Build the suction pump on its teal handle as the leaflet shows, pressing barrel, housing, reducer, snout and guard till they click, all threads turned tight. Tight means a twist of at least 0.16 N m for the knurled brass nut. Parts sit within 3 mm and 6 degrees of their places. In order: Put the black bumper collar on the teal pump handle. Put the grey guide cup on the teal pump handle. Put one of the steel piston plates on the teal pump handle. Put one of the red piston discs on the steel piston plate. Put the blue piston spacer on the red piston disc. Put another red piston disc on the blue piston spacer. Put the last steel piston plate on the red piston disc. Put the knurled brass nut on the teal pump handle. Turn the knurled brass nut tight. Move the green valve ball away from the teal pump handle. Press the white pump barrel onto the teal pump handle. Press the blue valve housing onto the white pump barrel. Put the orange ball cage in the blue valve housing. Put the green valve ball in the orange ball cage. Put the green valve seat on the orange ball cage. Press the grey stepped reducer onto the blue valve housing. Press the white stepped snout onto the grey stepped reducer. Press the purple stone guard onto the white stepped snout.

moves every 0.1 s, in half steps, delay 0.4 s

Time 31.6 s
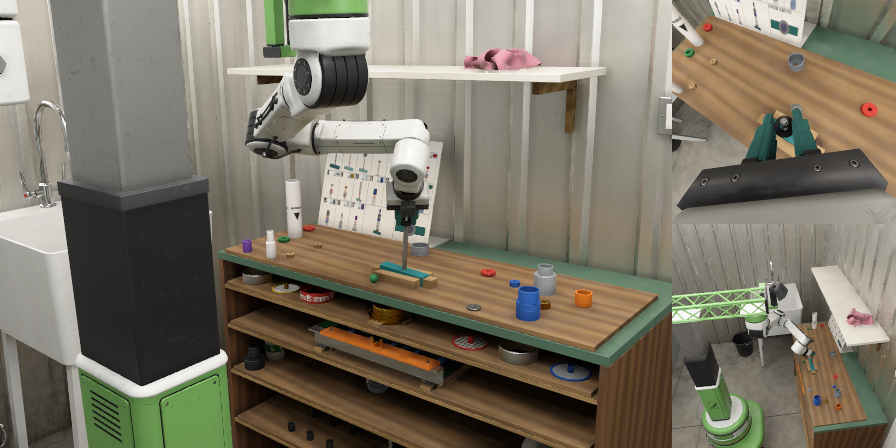C516 R533621662503573568600500496025e455564653

R498500503468500503500
R498500503471500502500
R498500503481500501500
hold
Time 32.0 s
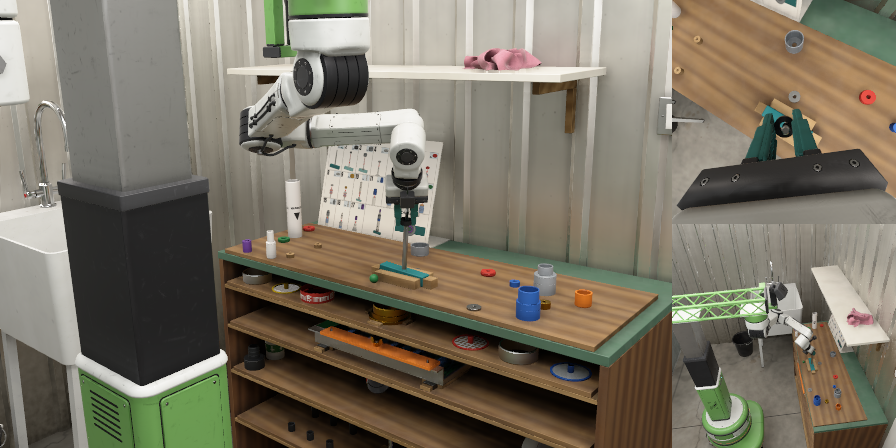C516 R533622662502587550600500496025e451563652

hold
hold
hold
R497502501
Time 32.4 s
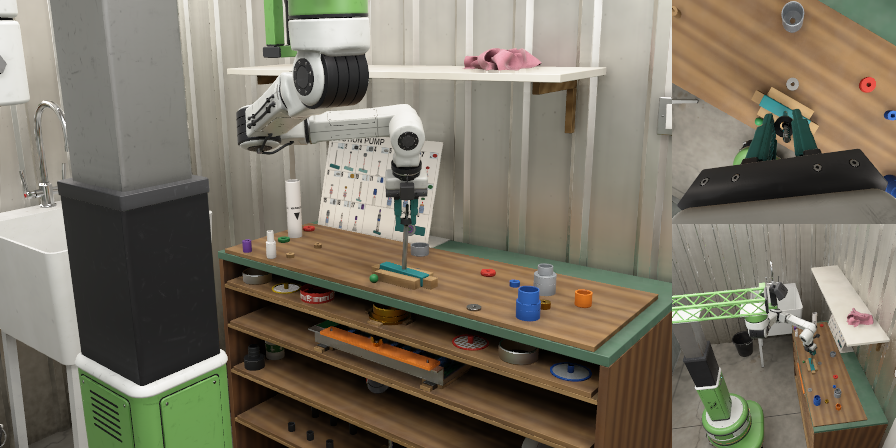C516 R533622662501595532600500496025e450562652

R496504502
hold
hold
hold
R498500499
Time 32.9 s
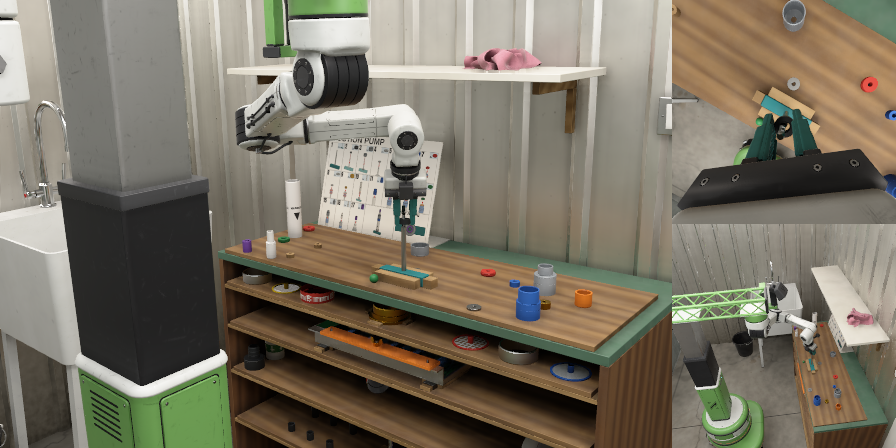C516 R532622663501595532600500496025e449562652

R497502498
R497506498
R499510497
R501512498
R500510500
hold
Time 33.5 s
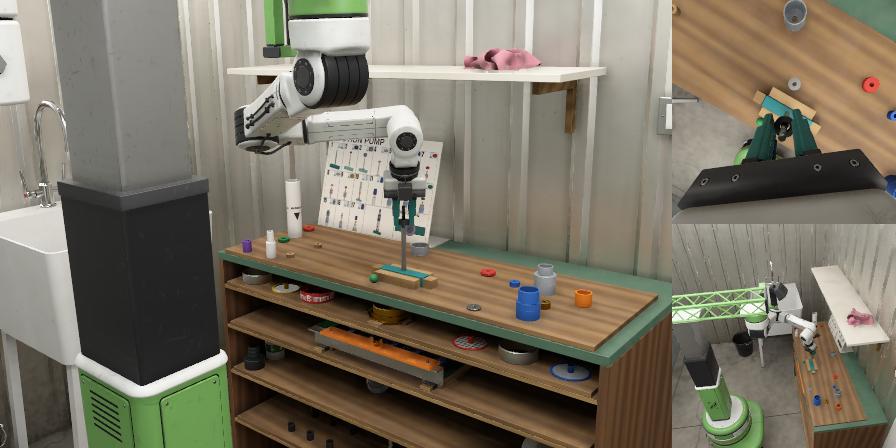C516 R532623663501595532600500496025e449562652

hold
R500500500
hold
hold
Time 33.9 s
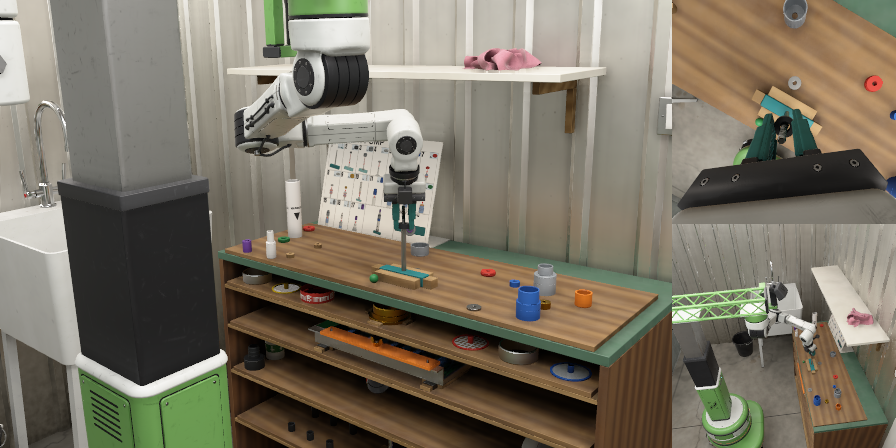C516 R532625663501595531600500496025e449563651

R500508500505500499500
R501516498510500499500
R501518498516498500500
R500514500523500499500
R500508500528500500500
R500504500531500499500e508516498
